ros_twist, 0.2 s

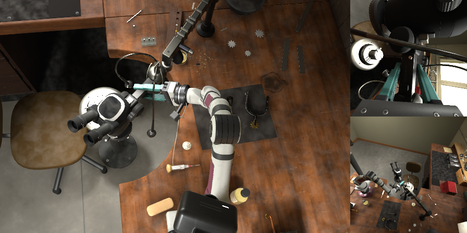R 462 159 1096, 33 87 -36, 29 27 92, 38. Camera -22 175 2221, 32 -10 -94, -13 -99 6

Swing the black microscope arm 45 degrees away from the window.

twist: {linear: {x: -0.021, y: -0.019, z: 0.000}, angular: {x: 0.00, y: 0.02, z: 0.23}}
gripper: {position: 0.028}
